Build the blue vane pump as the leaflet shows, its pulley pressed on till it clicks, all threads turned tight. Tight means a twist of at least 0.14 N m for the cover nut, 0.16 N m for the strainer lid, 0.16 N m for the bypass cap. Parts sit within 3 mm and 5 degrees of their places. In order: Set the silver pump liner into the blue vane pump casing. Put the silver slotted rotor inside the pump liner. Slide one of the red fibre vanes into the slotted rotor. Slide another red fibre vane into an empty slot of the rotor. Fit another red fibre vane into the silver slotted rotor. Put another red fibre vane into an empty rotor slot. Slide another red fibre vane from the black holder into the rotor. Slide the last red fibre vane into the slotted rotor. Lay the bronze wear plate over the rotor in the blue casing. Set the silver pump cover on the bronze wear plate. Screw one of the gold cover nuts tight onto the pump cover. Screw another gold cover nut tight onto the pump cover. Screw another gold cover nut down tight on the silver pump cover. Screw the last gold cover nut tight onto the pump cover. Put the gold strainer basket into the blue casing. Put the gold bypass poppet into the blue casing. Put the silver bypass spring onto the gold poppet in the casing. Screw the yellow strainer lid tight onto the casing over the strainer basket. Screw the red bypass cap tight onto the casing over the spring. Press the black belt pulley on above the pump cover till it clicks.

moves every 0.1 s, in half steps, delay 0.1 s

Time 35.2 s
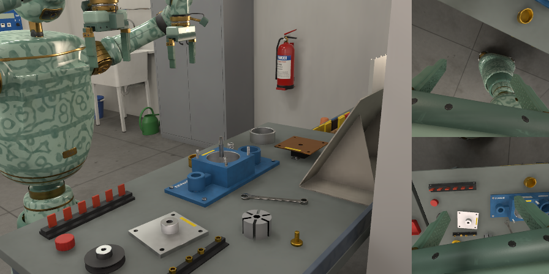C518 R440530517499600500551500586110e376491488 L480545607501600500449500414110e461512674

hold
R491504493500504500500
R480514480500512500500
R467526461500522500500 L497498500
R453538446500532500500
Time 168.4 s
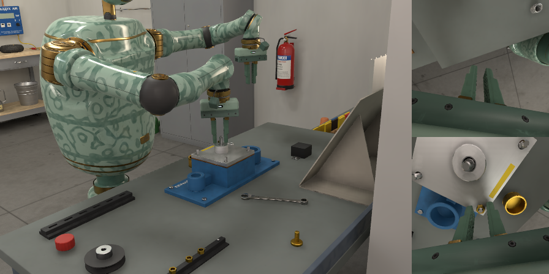C518 R509597548499600499401499485022e474544486 L541568635500600499404500472013e502529694

R497500500500390500500
R500500500500390500500
R500498500500390500500
R500498500500390500500
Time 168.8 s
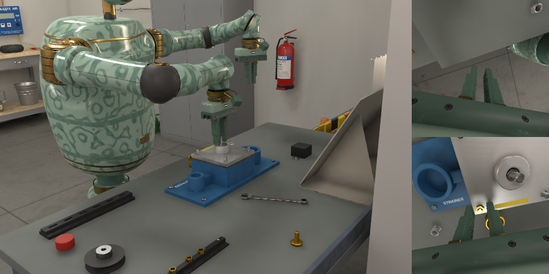C518 R509597548499600499442499418022e474537485 L541568635500600499404500472013e502529694

R497498500500390500500
R497498500502390501500
R499498502502390501500
R500500500500390500500
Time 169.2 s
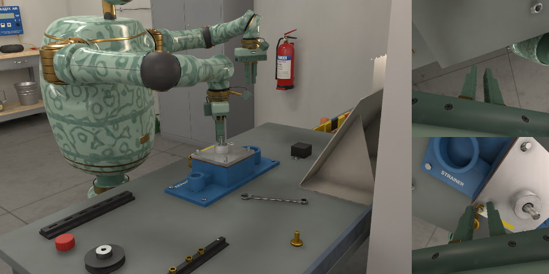C518 R509597548499600499519499402022e475530486 L541568635500600499404500472013e502529694

R500500500500390500500
R497498500500390500500
R498498499500390500500
R500500500500390500500
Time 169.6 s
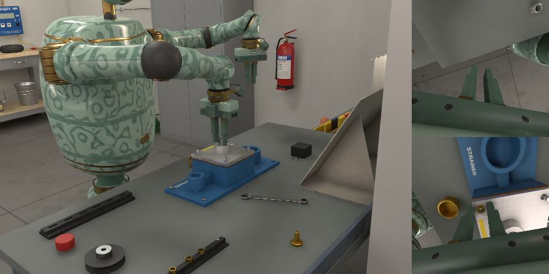C518 R509597548499600499578500437022e476525487 L541568635500600499404500472013e502529694

R500500500500390500500
R499498502502390501500e500488503
R499498502502390501500
R500500500500390500500
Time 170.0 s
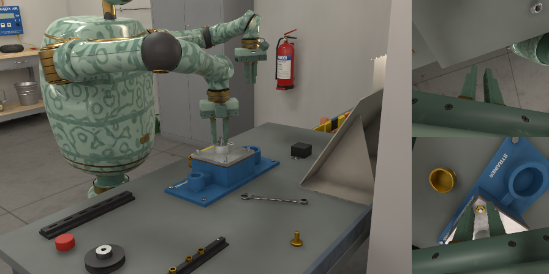C518 R509597548499600499597501523022e476521488 L541568635500600499404500472013e502529694

R498500499500390500500
R497498500500390500500
R498498499500390500500
R500498500500398500500
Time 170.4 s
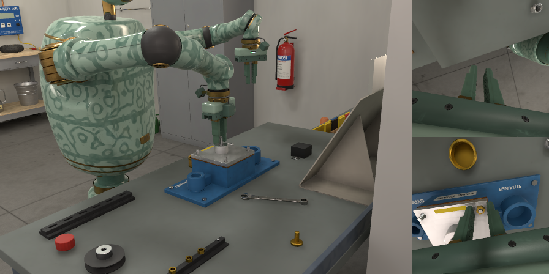C518 R509597548500600499551501586022e476517489 L541568635500600499404500472013e502529694

R500502500500434500500
R500504500500474500500
hold
hold
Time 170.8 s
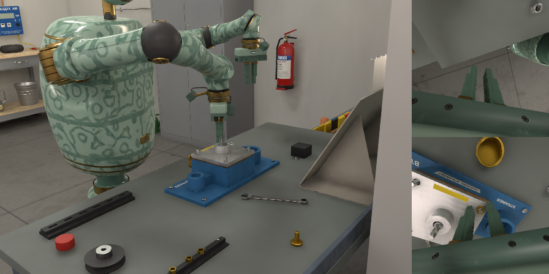C518 R509597547500600499504501600022e476515490 L541568635500600499404500472013e502529694

R499498502500502500478
hold
hold
hold
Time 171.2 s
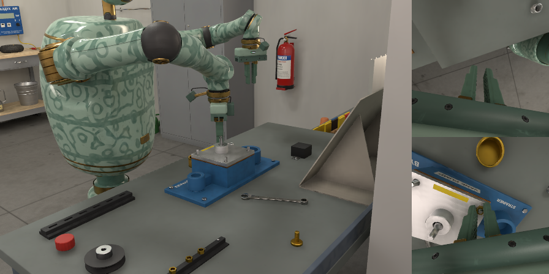C518 R509598547500600499505501600012e476516490 L541568635500600499404500472013e502529694

R499500502500506500500
R500500500500544500500
R500498500500586500500
R500498500500606500500
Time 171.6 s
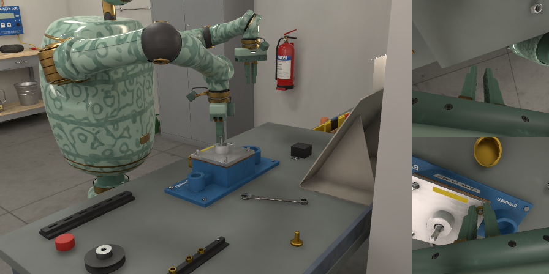C518 R509598547499600499517501598012e476516490 L541568635500600499404500472013e502529694

R500498500500608500500
R500498500498610499500
R500498500498610499500
R498498499500612500500e497524490
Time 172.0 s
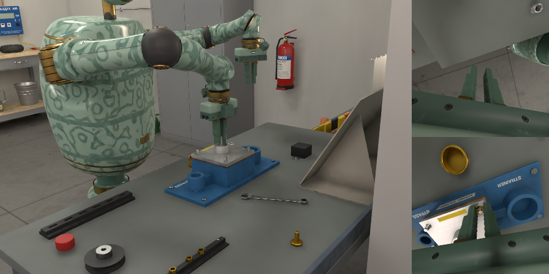C518 R509598548499600499575501566012e476519489 L541568635500600499404500472013e502529694

R498498499500610500500
R498498499500610500500
R498498499498610499500
R498498499498610499500
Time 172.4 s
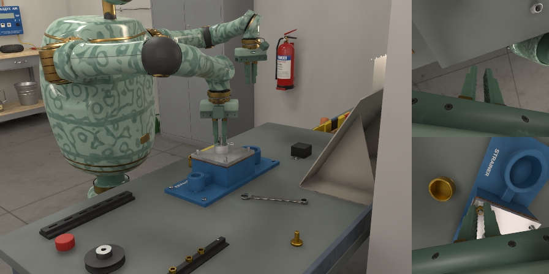C518 R509598548499600499600501491012e476524487 L541568635500600499404500472013e502529694

R498498499500610500500
R498498499500610500500
R498498499500610500500
R497498500500610500500
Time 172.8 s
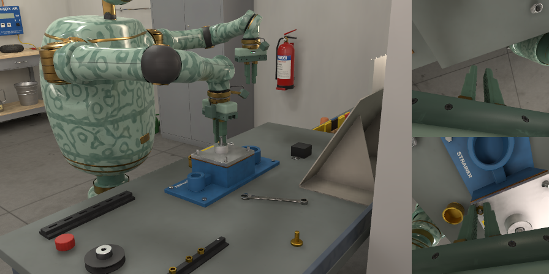C518 R509598548499600499554500416012e475528486 L541568635500600499404500472013e502529694

R497498500498610499500
R497496500500610500500e497532498
R497496500500610500500
R497496500500610500500
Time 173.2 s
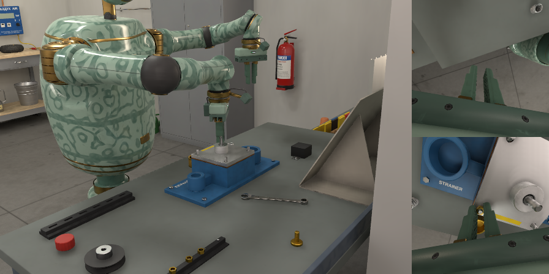C518 R509598548499600499476499403012e475534486 L541568635500600499404500472013e502529694

R497496500500610500500
R497496500500610500500
R498496499500610500500
R498496499500610500500
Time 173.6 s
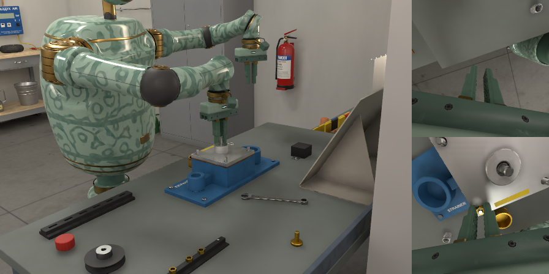C518 R509598548500600499419499441012e474540485 L541568635500600499404500472013e502529694

R500496500500610500500
R500496500500610500500
R500496500500602500500
R500496500500566500500
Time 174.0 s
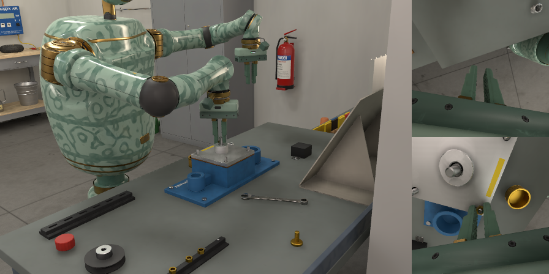C518 R509598548499600499404500527012e473547486 L541568635500600499404500472013e502529694

R500496500501526498500
hold
hold
R500496500500498500510
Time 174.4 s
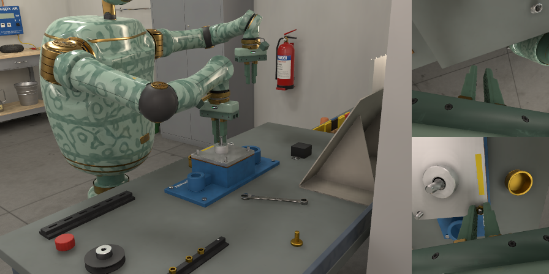C518 R509598548499600499416500555012e472549487 L541568635500600499404500472013e502529694

hold
hold
hold
R497500500500492500500
